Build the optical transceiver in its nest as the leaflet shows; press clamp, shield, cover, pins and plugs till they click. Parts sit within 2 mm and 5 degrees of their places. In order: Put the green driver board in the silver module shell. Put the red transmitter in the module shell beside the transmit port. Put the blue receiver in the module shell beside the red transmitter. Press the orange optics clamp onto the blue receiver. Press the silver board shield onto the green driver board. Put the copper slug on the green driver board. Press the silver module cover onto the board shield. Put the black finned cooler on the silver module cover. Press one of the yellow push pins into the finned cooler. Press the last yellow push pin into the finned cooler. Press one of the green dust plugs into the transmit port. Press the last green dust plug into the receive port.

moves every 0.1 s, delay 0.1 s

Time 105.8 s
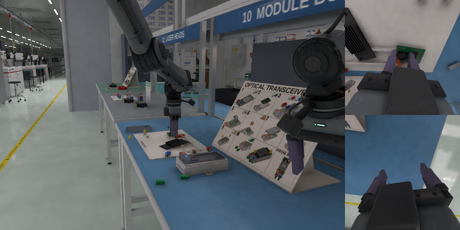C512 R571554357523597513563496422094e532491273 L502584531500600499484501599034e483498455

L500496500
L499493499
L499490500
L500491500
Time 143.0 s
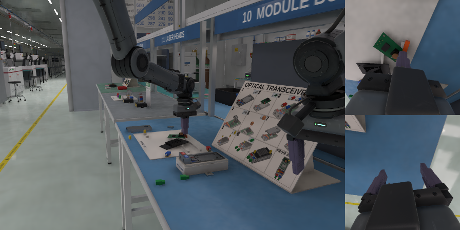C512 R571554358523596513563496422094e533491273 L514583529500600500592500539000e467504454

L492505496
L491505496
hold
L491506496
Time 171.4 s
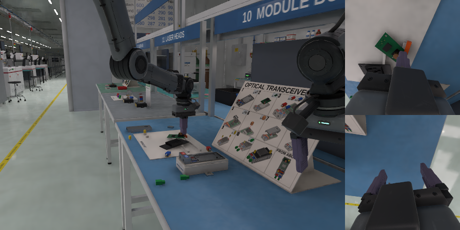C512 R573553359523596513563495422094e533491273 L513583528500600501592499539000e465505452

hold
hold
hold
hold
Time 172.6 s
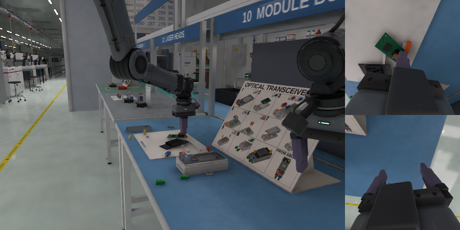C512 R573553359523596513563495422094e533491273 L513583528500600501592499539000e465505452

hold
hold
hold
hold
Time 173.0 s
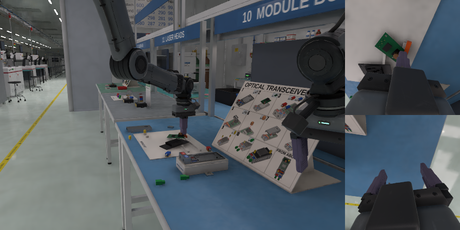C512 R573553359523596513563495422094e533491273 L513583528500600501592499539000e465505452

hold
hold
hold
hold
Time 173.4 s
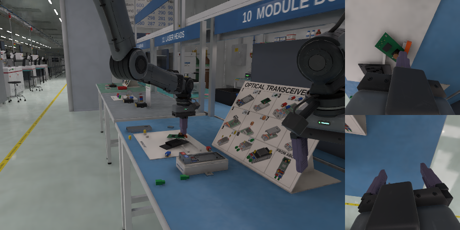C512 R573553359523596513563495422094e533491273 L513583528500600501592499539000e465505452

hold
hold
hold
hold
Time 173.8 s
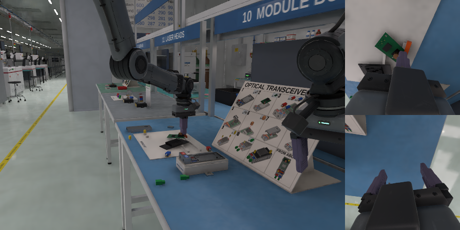C512 R573553359523596513563495422094e533491273 L513583528500600501592499539000e465505452

hold
hold
hold
hold
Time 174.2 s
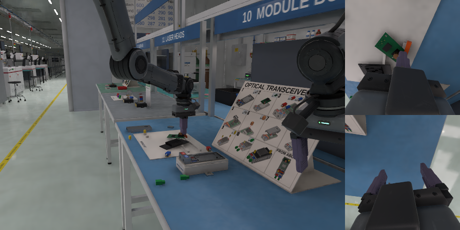C512 R573553359523596513563495422094e533491273 L513583528500600501592499539000e465505452

hold
hold
hold
hold
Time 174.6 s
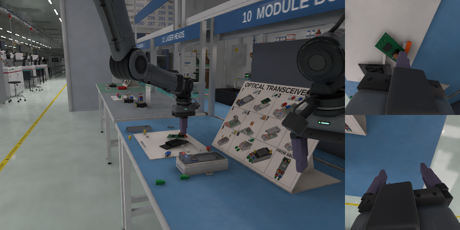C512 R573553359523596513563495422094e533491273 L512583528500600501592499539000e465505452

hold
hold
hold
hold
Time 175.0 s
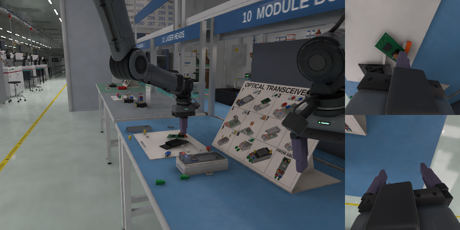C512 R573553359523596513563495422094e533491273 L512583528500600501592499539000e465505452

hold
hold
hold
hold
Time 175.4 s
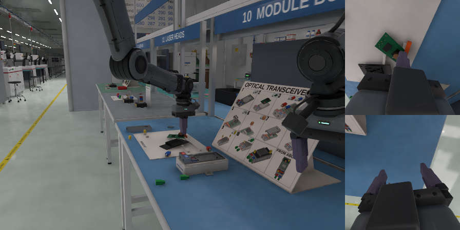C512 R573553359523596513563495422094e533491273 L512583528500600501592499539000e465505452

hold
hold
hold
hold
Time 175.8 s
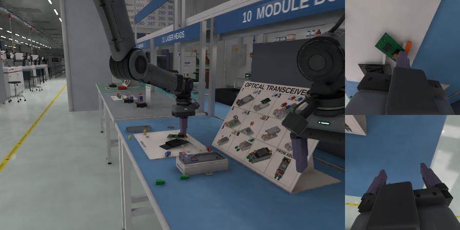C512 R573553359523596513563495422094e533491273 L512583528500600501592499539000e465505452

hold
hold
hold
hold
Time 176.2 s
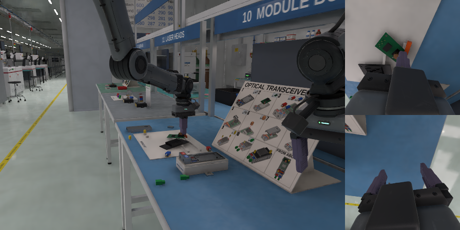C512 R573553359523596513563495422094e533491273 L512583528501600501592499539000e465505452

hold
hold
hold
hold
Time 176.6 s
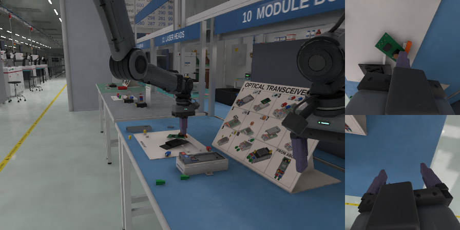C512 R573553359523596513563495422094e533491273 L512583528500600501592499539000e465505452

hold
hold
hold
hold
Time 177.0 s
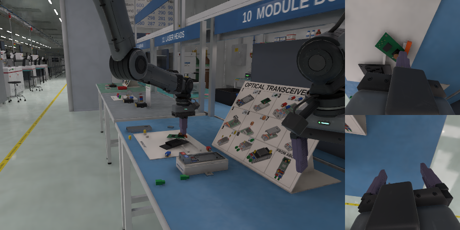C512 R573553359523596513563495422094e533491273 L512583528500600501592499539000e465505452

hold
hold
hold
hold
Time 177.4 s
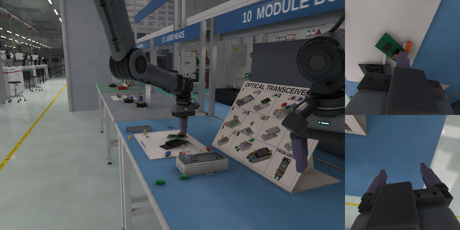C512 R573553359523596513563495422094e533491273 L512583528500600501592499539000e465505452

hold
hold
hold
hold
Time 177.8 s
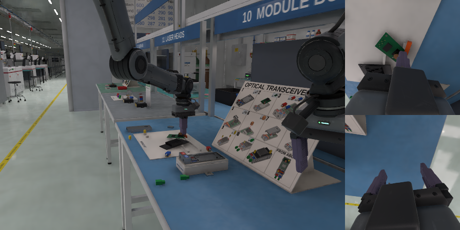C512 R573553359523596513563495422094e533491273 L512583528500600501592499539000e465505452

hold
hold
hold
hold
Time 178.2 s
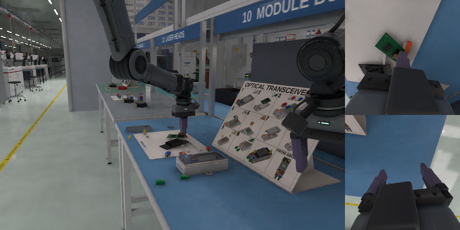C512 R573553359523596513563495422094e533491273 L512583528500600501592499539000e465505452

hold
hold
hold
hold
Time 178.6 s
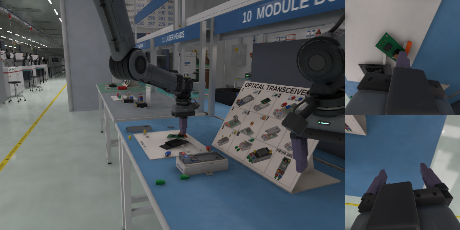C512 R573554359523596513563495422094e533491273 L512583528500600501592499539000e465505452

hold
hold
hold
hold
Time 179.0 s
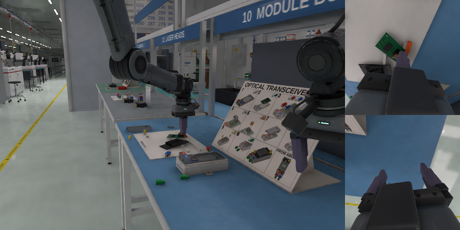C512 R573553359523596513563495422094e533491273 L512583528500600501592499539000e465505452

hold
hold
hold
hold
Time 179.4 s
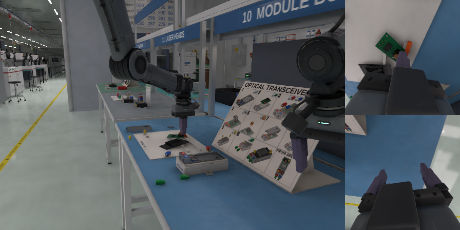C512 R573553359523596513563495422094e533491273 L512583528500600501592499539000e465505452

hold
hold
hold
hold
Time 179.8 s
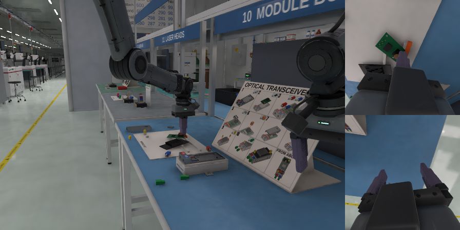C512 R573554359523596513563495422094e533491273 L512583528500600501592499539000e465505452

hold
hold
hold
hold
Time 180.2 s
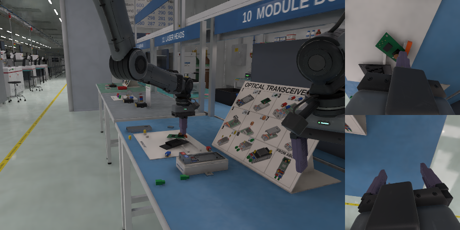C512 R573554359523596513563495422094e533491273 L512583528500600501592499539000e465505452

hold
hold
hold
hold
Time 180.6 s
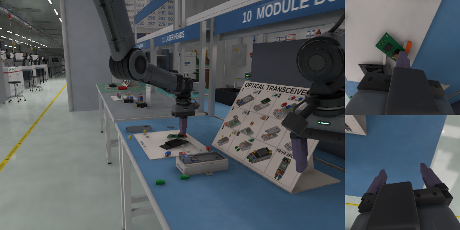C512 R573554359523596513563495422094e533491273 L512583528500600501592499539000e465505452

hold
hold
hold
hold
hold
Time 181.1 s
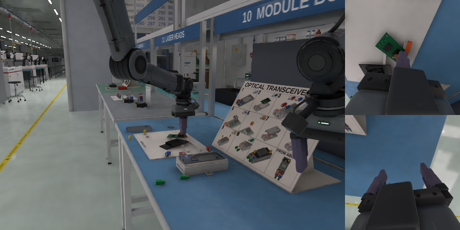C512 R573554359523596513563495422094e533491273 L512583528500600501592499539000e465505452

hold
hold
hold
hold
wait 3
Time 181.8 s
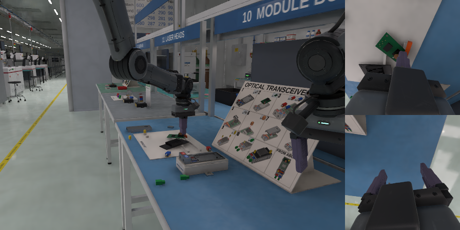C512 R573554359523596513563495422094e533491273 L512583528500600501592499539000e465505452

hold
L468519484
hold
hold
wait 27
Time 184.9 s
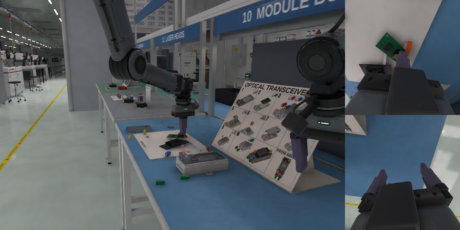C512 R573554359523596513563495422094e533491273 L512583528500600501592499539000e464505452

hold
hold
hold
L468519485
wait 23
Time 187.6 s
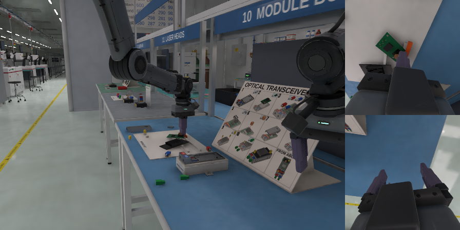C512 R573554359523596513563495422094e533491273 L512583528500600501592499539000e464505452

hold
hold
hold
hold
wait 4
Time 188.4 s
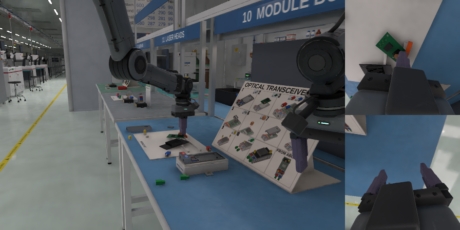C512 R573554359523596513563495422094e533491273 L512583528500600501592499539000e464505452

hold
hold
hold
hold
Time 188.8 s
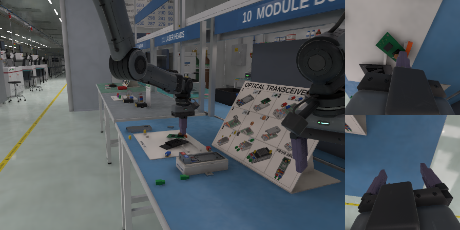C512 R573554358523596513563495423094e533491273 L512583528501600501592499539000e464505452

L491502496499500501510
L491503496499500501505
hold
L487506495
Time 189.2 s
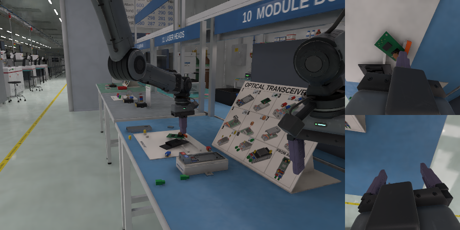C512 R572554358523596513563496423094e532491273 L513582529503600503592496538005e465505451

hold
hold
hold
hold
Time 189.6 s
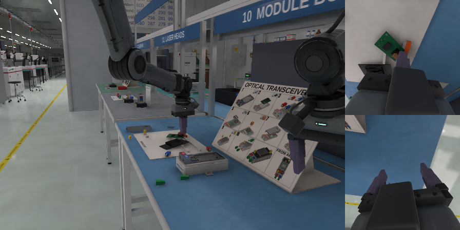C512 R572554358523596513563496422094e533491273 L512582528502600502592497539000e465505451

hold
L489505495
L490505496
L493504497
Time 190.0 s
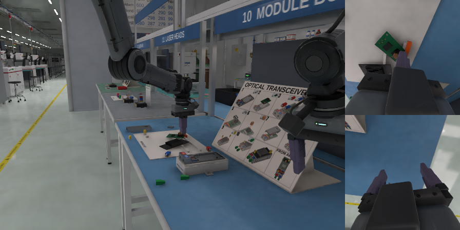C512 R571554358523596513563496422094e533491273 L512582528502600502592498539000e465505452

L494503497
L496502498
L498502499
L500501500
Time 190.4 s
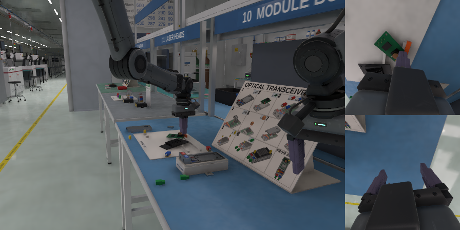C512 R571554358523596513563496423094e533491273 L513583528501600501592499539000e466504453

L501500501
L502500501
L502500501
hold
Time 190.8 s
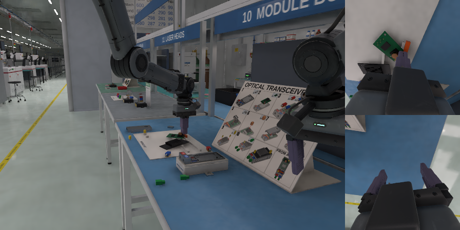C512 R571554358523597513563496423094e533491273 L514583529500600500592500539000e467504454

hold
hold
hold
hold
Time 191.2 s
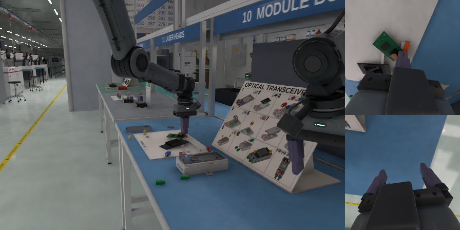C512 R571554357523597513563496422094e533491273 L514583529500600500592500539000e467504455

hold
hold
L499500499
L499501499
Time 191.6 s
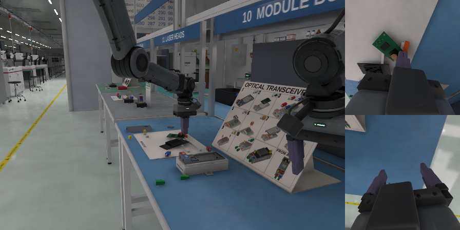C512 R571554358523597513563496422094e533491273 L514582529500600500592500539000e467504454

L499502498
L498502498500499500500
L496502498
L493503497499500501500
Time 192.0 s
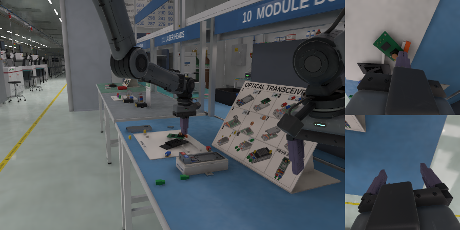C512 R571554358523597513563496422094e533491273 L513583528500600501592500539000e467504454

L491505497499500502500
L490506496
L487507495499500503500
L486509494
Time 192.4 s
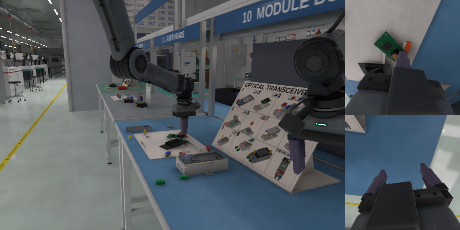C512 R571554358523596513563496422094e533491273 L513583528499600501592501539000e466504453

L484510494498499503500
L484510493
L483511493
hold
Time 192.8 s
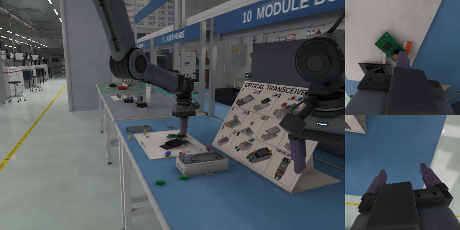C512 R572554358523596513563496422094e533491273 L512583528499600501592500539000e466505453

hold
hold
hold
hold
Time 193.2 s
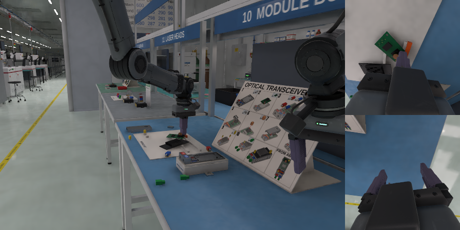C512 R572554358523596513563495422094e533491273 L512583528500600501592500539000e466505452

L483511494498500504500
hold
hold
hold
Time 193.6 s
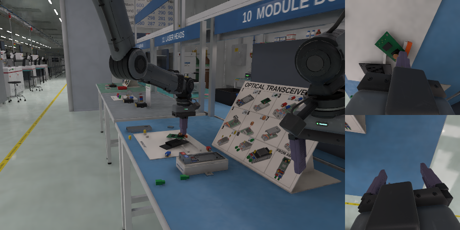C512 R572554358523596513563495422094e533491273 L512583528499600501592500539000e465505453

hold
hold
hold
hold
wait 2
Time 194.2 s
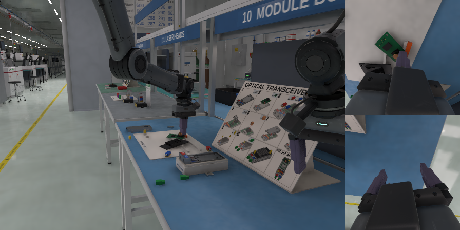C512 R572554358523596513563495422094e533491273 L512583528499600501592500539000e466505453

hold
hold
hold
hold
hold
